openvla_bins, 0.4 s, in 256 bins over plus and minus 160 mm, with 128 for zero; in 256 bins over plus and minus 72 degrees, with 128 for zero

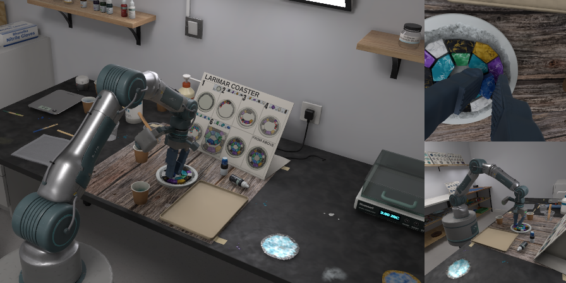R -148 114 1832, -20 92 33, -66 12 -74, 17. Base. Camera 1034, 5 -87 -49

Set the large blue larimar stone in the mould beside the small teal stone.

126 128 131 128 126 126 41 128 128 128
